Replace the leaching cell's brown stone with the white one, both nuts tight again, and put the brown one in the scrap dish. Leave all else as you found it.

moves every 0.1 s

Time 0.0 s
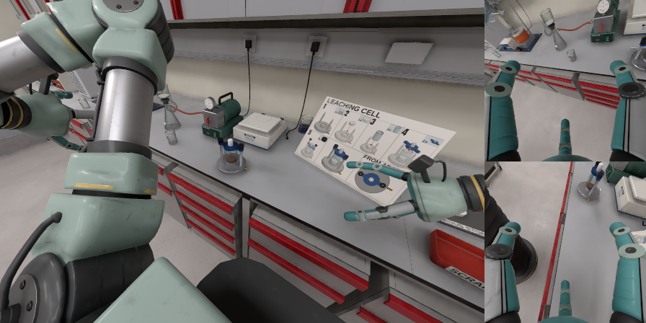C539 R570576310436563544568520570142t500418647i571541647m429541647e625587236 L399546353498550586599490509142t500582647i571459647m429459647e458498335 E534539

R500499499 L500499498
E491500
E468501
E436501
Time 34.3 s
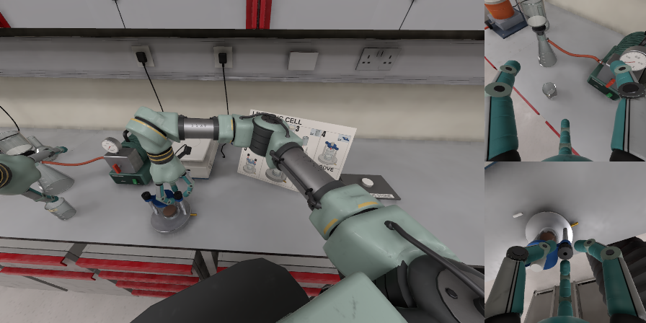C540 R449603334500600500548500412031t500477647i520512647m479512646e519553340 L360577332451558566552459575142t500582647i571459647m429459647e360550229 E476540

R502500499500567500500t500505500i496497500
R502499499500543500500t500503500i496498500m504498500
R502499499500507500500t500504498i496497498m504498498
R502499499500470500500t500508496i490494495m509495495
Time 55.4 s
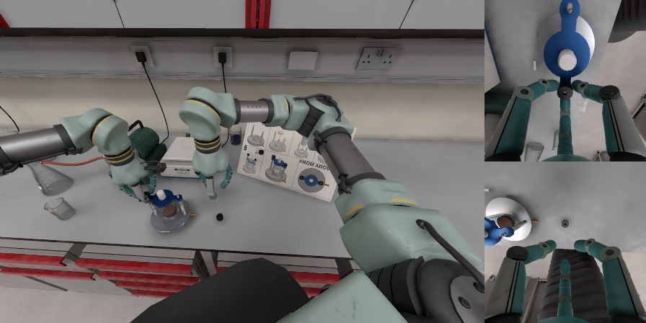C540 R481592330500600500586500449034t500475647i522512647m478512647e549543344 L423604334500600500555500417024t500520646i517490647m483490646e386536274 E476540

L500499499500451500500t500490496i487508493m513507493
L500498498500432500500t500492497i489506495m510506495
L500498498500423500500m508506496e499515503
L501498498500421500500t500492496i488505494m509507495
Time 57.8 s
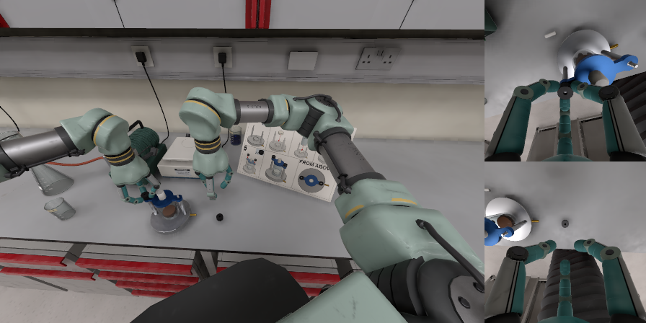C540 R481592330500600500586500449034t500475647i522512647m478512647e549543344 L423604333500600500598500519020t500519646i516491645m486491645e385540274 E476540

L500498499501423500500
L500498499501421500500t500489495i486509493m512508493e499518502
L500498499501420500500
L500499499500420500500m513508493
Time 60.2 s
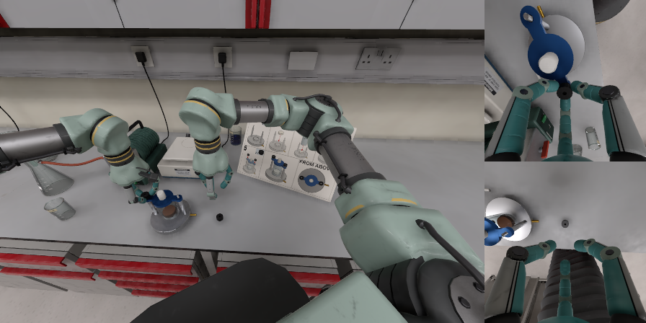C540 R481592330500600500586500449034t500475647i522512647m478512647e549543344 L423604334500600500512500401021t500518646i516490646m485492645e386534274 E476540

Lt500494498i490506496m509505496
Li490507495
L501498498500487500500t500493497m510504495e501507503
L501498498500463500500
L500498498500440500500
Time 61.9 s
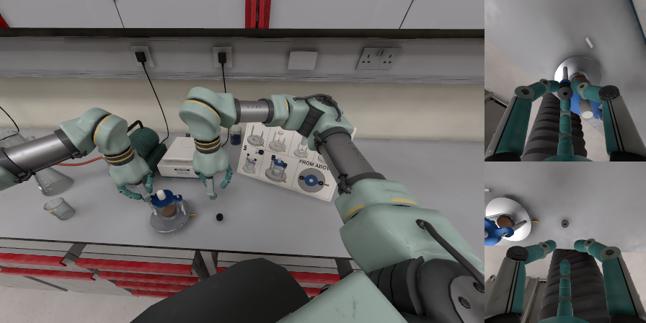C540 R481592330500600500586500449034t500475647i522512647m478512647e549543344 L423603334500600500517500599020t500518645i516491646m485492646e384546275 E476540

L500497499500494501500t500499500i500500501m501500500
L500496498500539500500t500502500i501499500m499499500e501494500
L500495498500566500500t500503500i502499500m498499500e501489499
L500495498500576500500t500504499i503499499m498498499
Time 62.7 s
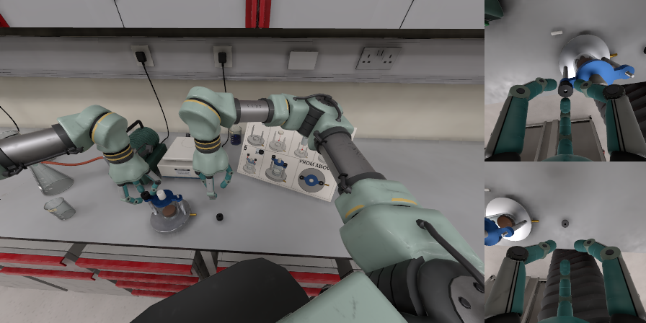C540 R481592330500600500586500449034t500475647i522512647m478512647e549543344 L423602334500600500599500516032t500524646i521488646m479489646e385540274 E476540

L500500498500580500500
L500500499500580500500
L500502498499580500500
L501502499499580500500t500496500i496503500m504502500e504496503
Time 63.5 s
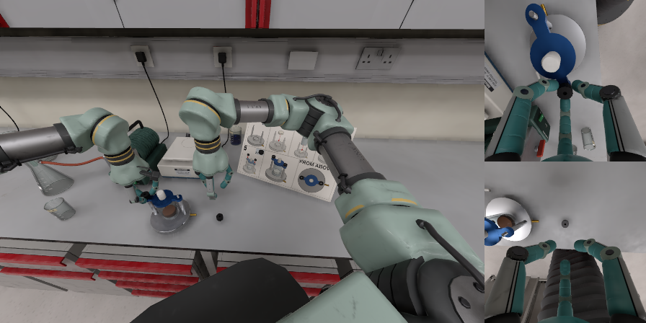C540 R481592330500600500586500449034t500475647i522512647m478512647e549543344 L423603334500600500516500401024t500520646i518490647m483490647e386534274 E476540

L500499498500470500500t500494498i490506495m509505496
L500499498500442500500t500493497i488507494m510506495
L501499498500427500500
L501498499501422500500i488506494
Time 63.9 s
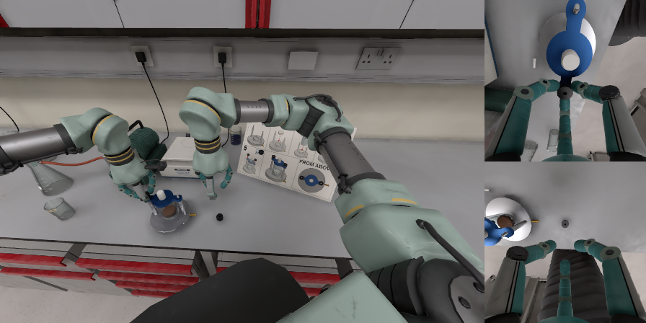C540 R481592330500600500586500449034t500475647i522512647m478512647e549543344 L423603333500600500568500427021t500519646i517491646m485491646e386536274 E476540

L501498499501420500500t500492496i486506493m510507494
L500498499501420500500t500491495i485507492m511508493e498516502
L500498499500420500500t500490495i484508492m512509493
L500498499500420500500i485508492m512508493
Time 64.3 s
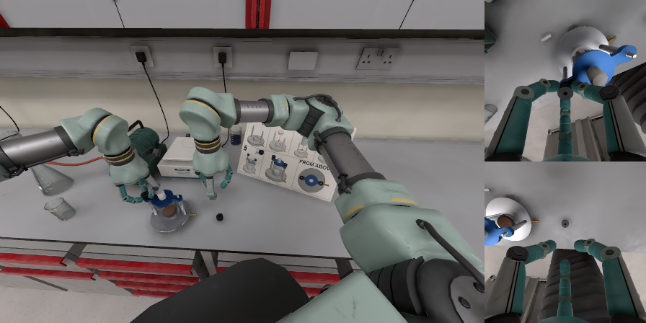C540 R481592330500600500586500449034t500475647i522512647m478512647e549543344 L423604334500600500600500507020t500519645i516491646m485492645e385540274 E476540

L500498499500419500500
L500498499500419500500
L500498499501419500500
L500498499500420501500
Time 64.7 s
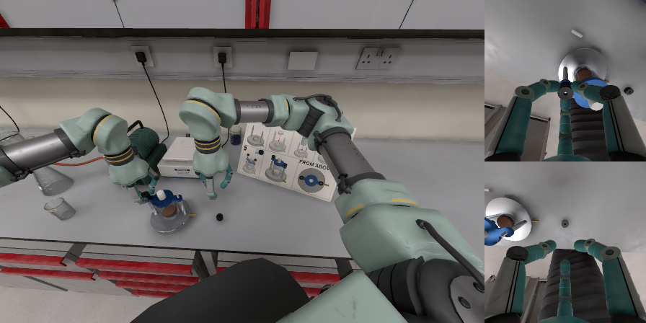C540 R481592330500600500586500449034t500475647i522512647m478512647e549543344 L423604334500600500557500582020t500519645i516491646m484491645e384544274 E476540

L500498499500420501500
L500497499500447500500t500495498i493504497m507504497
L500496499500494500500t500501500i501500500m501500500
L500496498500539500500t500502500i501499500m499499500e502493501
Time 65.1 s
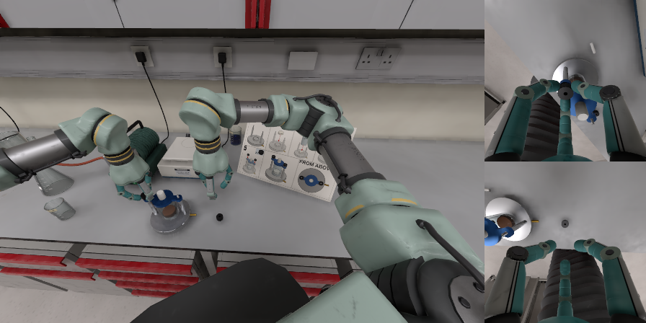C540 R481592330500600500586500449034t500475647i522512647m478512647e549543344 L423603334500600500514500599023t500520646i517491646m483491646e384547275 E476540

L500495499500566500500t500503500i502499500m498499500e502489500
L501496498500576500500t500503500i503498500m498498499
L501497499500579500500
L501497499500580500500i504498500m497498500
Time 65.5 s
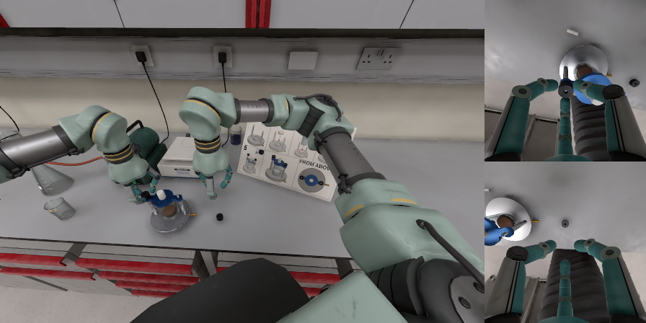C540 R481592330500600500586500449034t500475647i522512647m478512647e549543344 L423602334500600500582500557029t500523646i519489646m481489645e384542274 E476540

L501498499500580500500t500502501i503498500
L500499499500580500500m497499501
L500500498500580500500t500502501m498499501
L500501498500580500500
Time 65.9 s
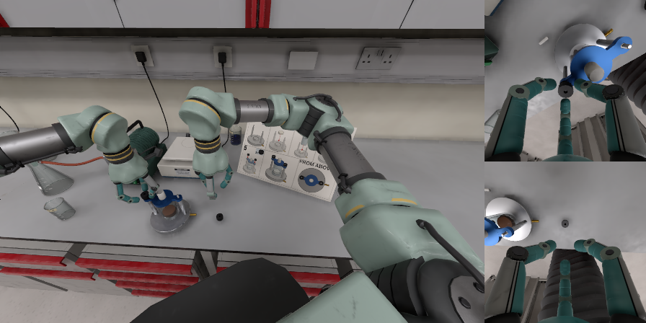C540 R481592330500600500586500449034t500475647i522512647m478512647e549543344 L423602334500600500596500472034t500525646i522488646m478488646e385537274 E476540

L501501498500580500500t500501500i501499500
L501501499500580500500t500495500i497502500m504502500
L501501499499580500500e503497502
L500500499500567500500t500495500m504502500
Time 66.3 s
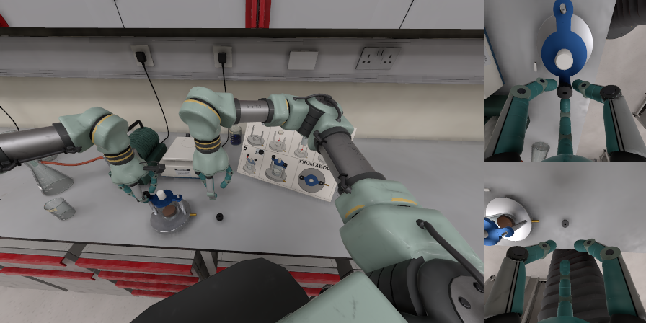C540 R481592330500600500586500449034t500475647i522512647m478512647e549543344 L423603334500600500539500408028t500521647i520489646m481489646e386534274 E476540

L500500499500543500500t500497500i496502500m504502500
L500499499500521500500t500499500i499500500m501501500
Lt500495498i494504497m507504497
Lt500490496i488507494m512507494
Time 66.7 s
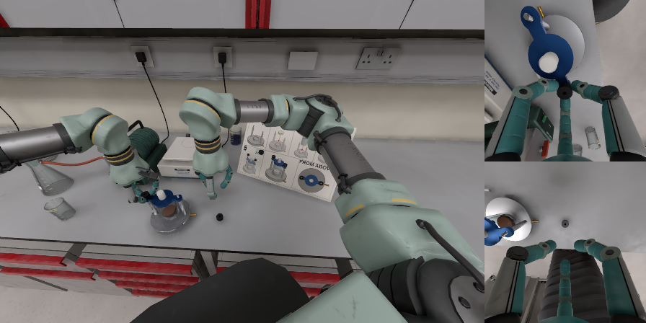C540 R481592330500600500586500449034t500475647i522512647m478512647e549543344 L423603334500600500512500401022t500519646i517490646m484491646e386534274 E476540

Lt500493497i492505496m508504496
L501499498500496500500t500492497i490506496m509505496
L501498498500475500500
L501498498500451500500
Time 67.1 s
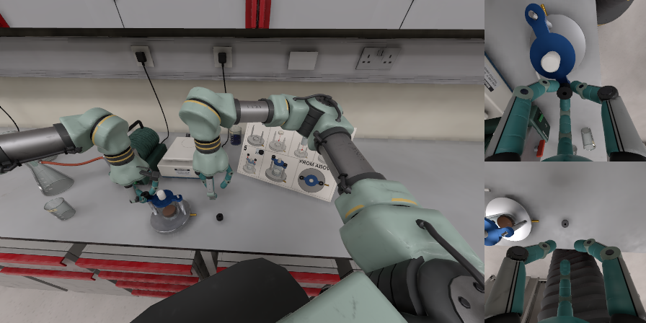C540 R481592330500600500586500449034t500475647i522512647m478512647e549543344 L423603333500600500525500403020t500518646i517490646m485491646e386534274 E476540

L501498499500432500500m509506495
L501499499500424500500
L500499499501421500500t500491496i488506494m510507494
L500499499501420500500t500489495i487507493m512508493
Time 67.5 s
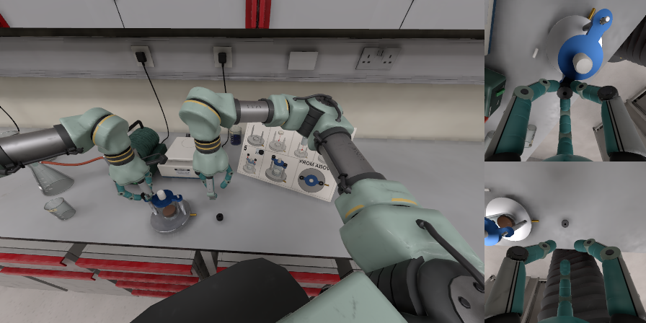C540 R481592330500600500586500449034t500475647i522512647m478512647e549543344 L423603334500600500588500453020t500518646i517491646m485491645e385537274 E476540

L500498499501420500500t500488494i485507492m513508492
L500498499500420500500m513508493
L500498499500420500500
L500498499500419500500e500515503
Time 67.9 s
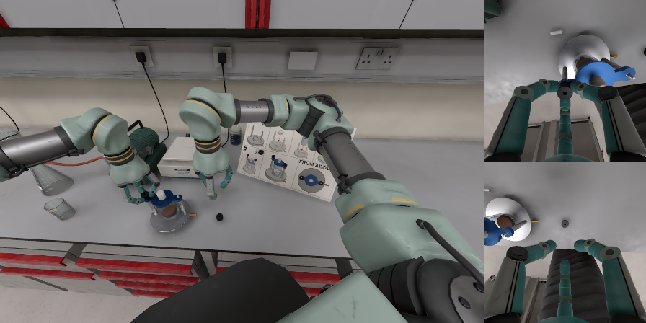C540 R481592330500600500586500449034t500475647i522512647m478512647e549543344 L423603334500600500592500539020t500518646i516491645m485492645e385540274 E476540

L500498499500419500500
L500498499500419500500
L499498499500420500500
L499498498500428501500t500491496i490506495m510506495
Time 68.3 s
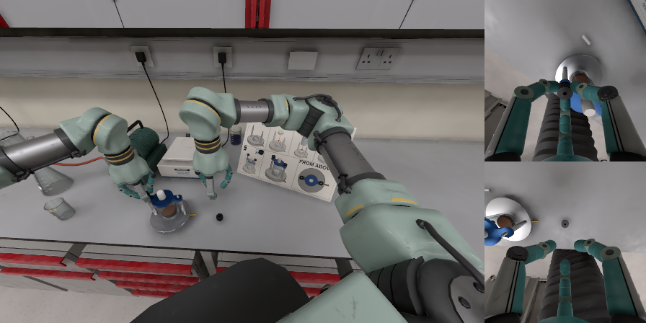C540 R481592330500600500586500449034t500475647i522512647m478512647e549543344 L423603334500600500527500596020t500517646i516490645m485492646e384545274 E476540

L499497498500469501500t500497499i497502499m504502499e501509502
L500496498500517501500t500501500i501500500m500499500
L500496498500556500500t500502500i502499500m499499500
L500495498500574500500t500503499i503498499m498498499
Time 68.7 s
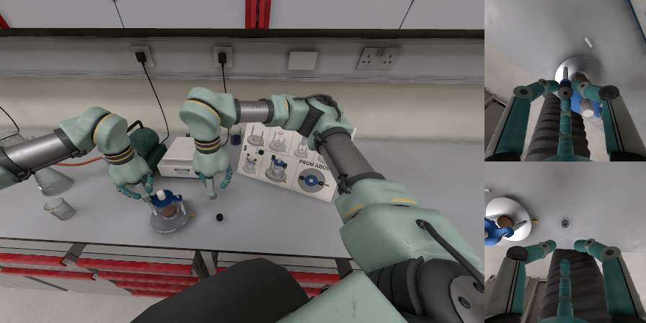C540 R481592330500600500586500449034t500475647i522512647m478512647e549543344 L423603334500600500540500592024t500520647i517490646m482491646e384546275 E476540

L500496498500579500500t500503499i504498500m498498499
L501497498500580500500t500505500m496497500
L501498499500580500500i503499501
L501498499500580500500m497498501
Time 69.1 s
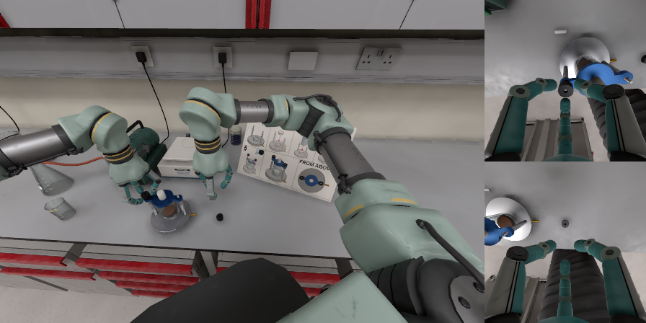C540 R481592330500600500586500449034t500475647i522512647m478512647e549543344 L423602334500600500596500527033t500525646i521488646m479488646e385540274 E476540

L501499499500580500500i502499501
L500500499500580500500
L500501499499580500500
L500502499499580500500t500496500i497502500m504502500e503495501
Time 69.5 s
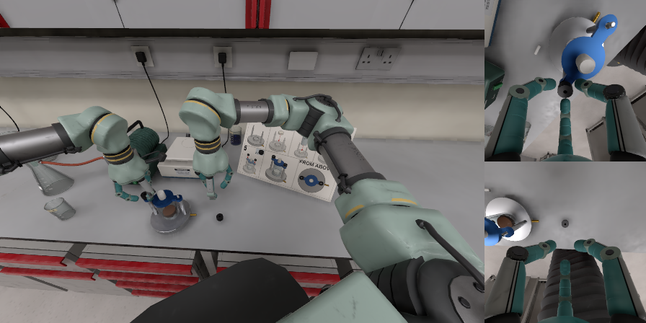C540 R481592330500600500586500449034t500475647i522512647m478512647e549543344 L423603334500600500581500442035t500526646i522487647m478488647e385536274 E476540

L501501499500580500500i496503500
L501501499500576500500t500495500i496503500m504502500
L501500499500556500500t500496500i496502500m504502500
L501499498500528500500t500497499i495502498m505503498
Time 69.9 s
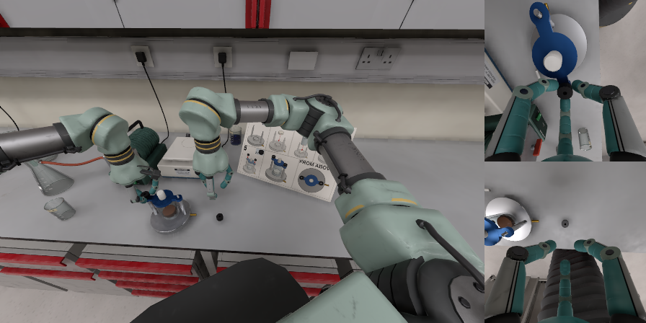C540 R481592330500600500586500449034t500475647i522512647m478512647e549543344 L423603334500600500518500402024t500520646i518490647m483490647e386534274 E476540

L500499498500488500500t500493497i490506495m510506495
L500499498500454500500t500492496i489507494m511506494
L500499498500432500500
L501498498500423500500t500493497i489506495
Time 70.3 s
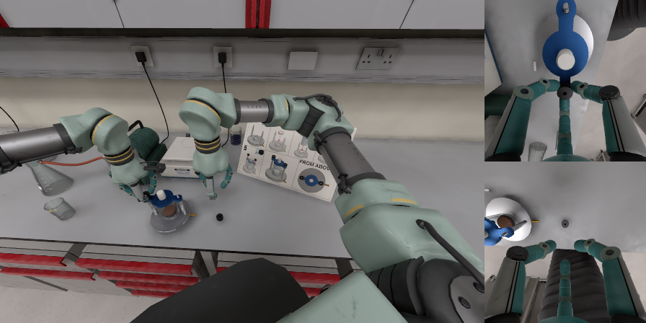C540 R481592330500600500586500449034t500475647i522512647m478512647e549543344 L423603333500600500560500420021t500518645i517492646m486490645e386535274 E476540

L501498499500421500500t500492497i487506494m510508495e499515503
L501498499500420500500t500491496i485506493m511509494
L500498499501420500500t500490495i484507492m512510493
L500498499501420500500
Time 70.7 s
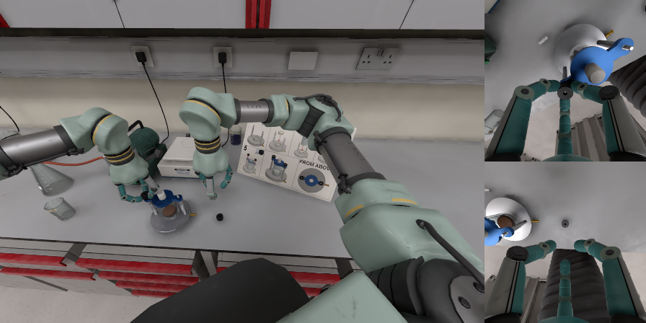C540 R481592330500600500586500449034t500475647i522512647m478512647e549543344 L423603334500600500600500496020t500518645i516492646m485491645e385539274 E476540

L500498499500420500500
L500498499500420500500t500489495
L500498499500420500500
L500498499500420501500
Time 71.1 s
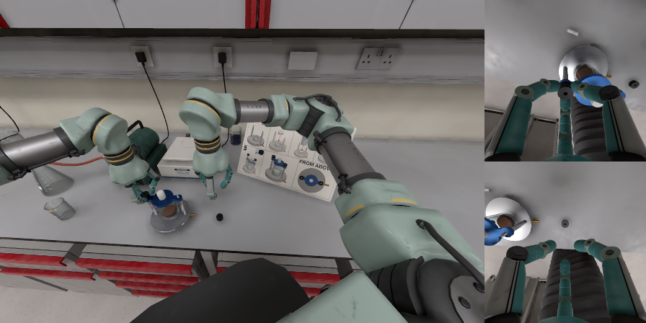C540 R481592330500600500586500449034t500475647i522512647m478512647e549543344 L423603334500600500566500575020t500519645i516492646m485491645e384543274 E476540

L500498499500420501500
L500498499500428500500t500492497i489505495m510507495e501515503
L500497499500469500500t500497499i496502499m503502499
L500496499500517500500t500501500i501500500m499500500
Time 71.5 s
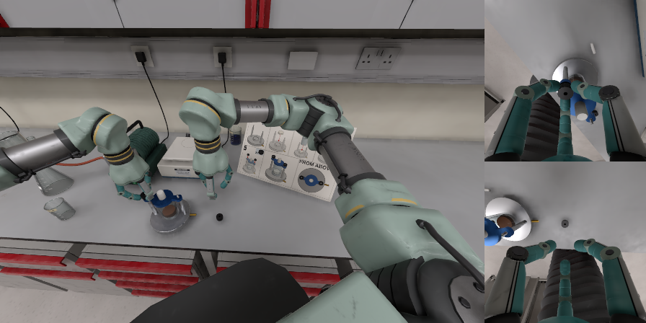C540 R481592330500600500586500449034t500475647i522512647m478512647e549543344 L423603334500600500508500600021t500519646i516491646m484491646e384546275 E476540

L500495499500555500500t500502500i502499500m499499500
L500495498500573500500t500503499i503499499m498498499
L501496498500578500500t500504500i503498500m498498499
L501497498500580500500t500502500e503489501
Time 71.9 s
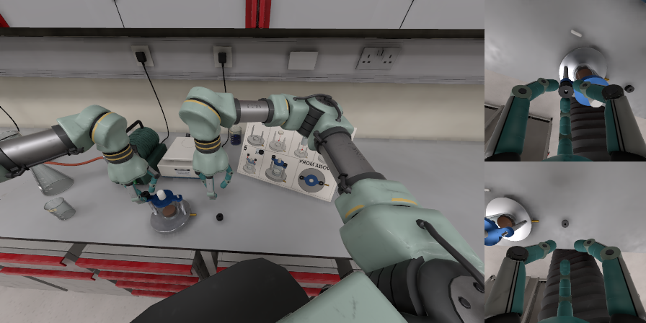C540 R481592330500600500586500449034t500475647i522512647m478512647e549543344 L423602334500600500575500566028t500523645i519490646m481489646e385541274 E476540

L501498499500580500500t500502500i503498500m497498500
L500499499500580500500t500502501m497498501
L500500499500580500500i502498501
L500500499500580500500
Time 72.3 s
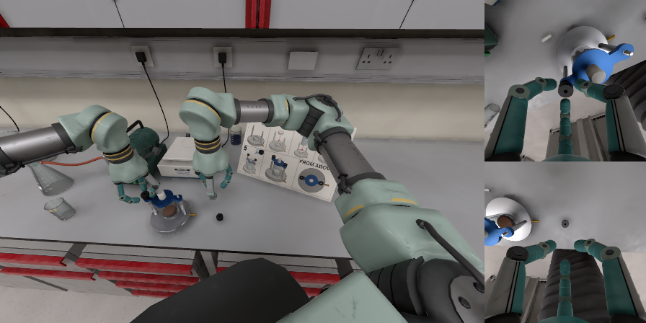C540 R481592330500600500586500449034t500475647i522512647m478512647e549543344 L423602334499600500598500482034t500525646i522488646m478488646e385538274 E476540

L501501498500580500500t500501500
L501501498500580500500t500496500i497502500m503502500
L501501498500580500500t500495500i495503500m504502500
L500501499500576500500m504502500
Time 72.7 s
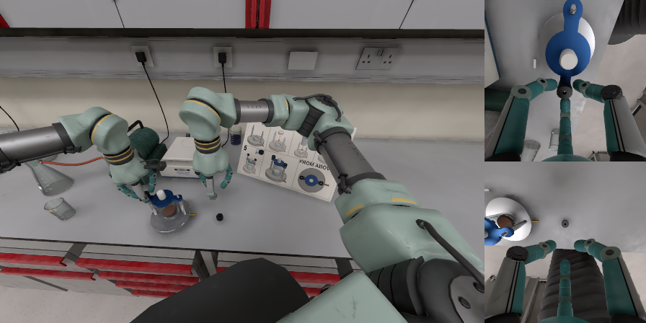C540 R481592330500600500586500449034t500475647i522512647m478512647e549543344 L423603333500600500548501412028t500522646i519489647m481489646e386534274 E476540

L500500499499555500500t500496500i496502500m504502500
L501499499499531500500t500497499i496503498m504502499
L501499499t500493497i490506495m509505496
L501499499500504500500t500490495i486508492m512507493
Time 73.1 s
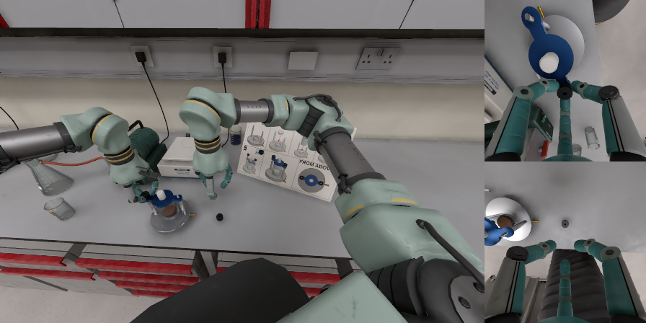C540 R481592330500600500586500449034t500475647i522512647m478512647e549543344 L423603334500600500513500401021t500518646i516490646m484491646e386533274 E476540

Lt500493497i490506495m509505495
hold
hold
L500498498500475500500
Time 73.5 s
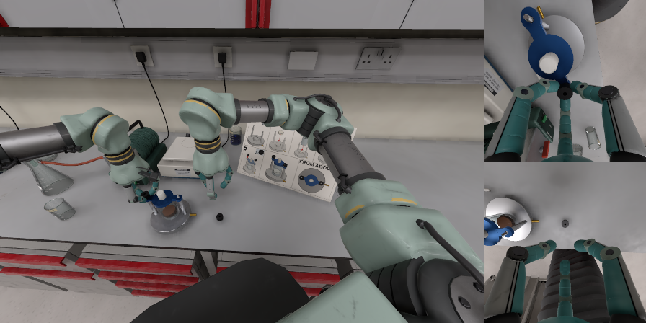C540 R481592330500600500586500449034t500475647i522512647m478512647e549543344 L423603334500600500513500401020t500518645i516490646m484491645e387533274 E476540

L500498498500450500500e498510501
L500498498501430500500
L500498498501423500500
L500498499501421500500t500493496i489507494m509506495
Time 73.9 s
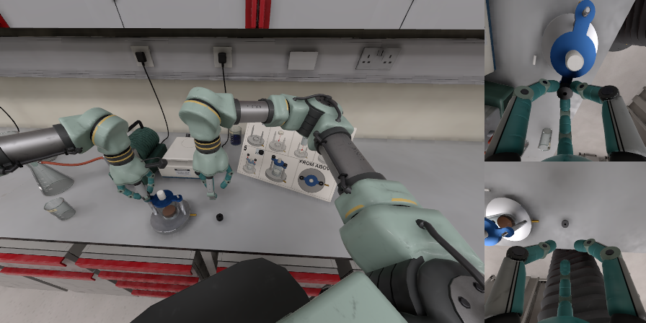C540 R481592330500600500586500449034t500475647i522512647m478512647e549543344 L423603333500600500576500434020t500518646i516491646m485491645e385536274 E476540

L500498499500420500500t500491496i487507493m511507494
L500498499500419500500t500490495i485508492m512507493
L500498499500419500500
L500498499500419500500e499515502
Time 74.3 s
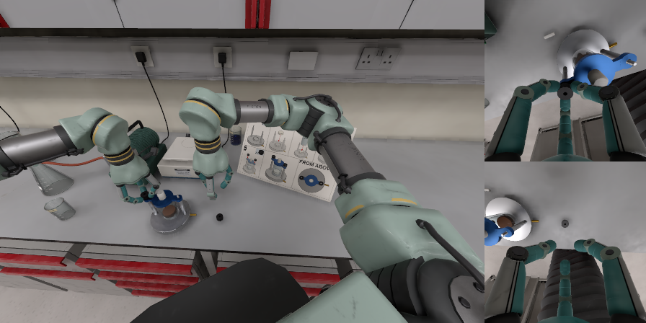C540 R481592330500600500586500449034t500475647i522512647m478512647e549543344 L423603334500600500598500518020t500518645i516491646m485492645e385539274 E476540

L500498499500420500500i486507493
L500498499500420500500
L500498499500420501500
L500498498500420501500
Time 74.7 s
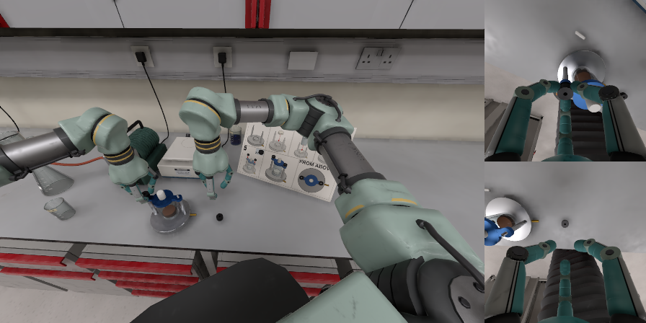C540 R481592330500600500586500449034t500475647i522512647m478512647e549543344 L423603334500600500548500588020t500518645i515491646m484492645e384543274 E476540

L500498498500428501500t500492497i490506495m510505495
L500497498500469500500t500497499i497502499m503502499e501508502
L500496498500517500500t500501500i501500500m499500500
L500495498500555500500t500502500i502499500m498499500
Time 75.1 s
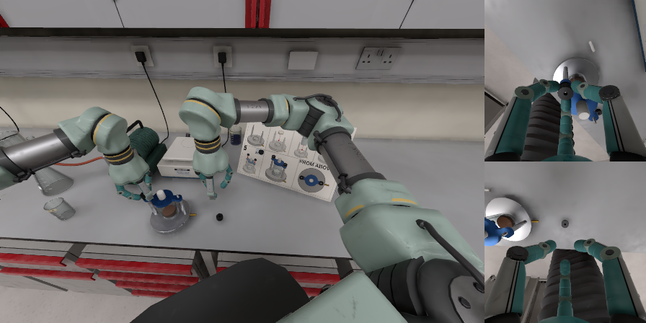C540 R481592330500600500586500449034t500475647i522512647m478512647e549543344 L423603333500600500521500598023t500520646i516490646m482492646e384546274 E476540

L500495499500573500500t500503500i503499500m498498500
L501496499500579500500t500503500i503498500m498498500
L501496499500580500500
L501497499500580500500t500502500i503498500m498498500
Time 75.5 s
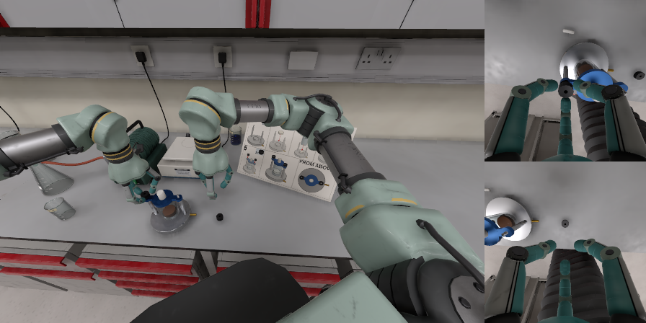C540 R481592330500600500586500449034t500475647i522512647m478512647e549543344 L423602334500600500588500547029t500523646i519489646m480490646e385540274 E476540

L501498499500580500500t500502500i503499500m498498500
L500500499500580500500m498498501e503494502
L500501498500580500500t500502501i502499501
L500501498500580500500
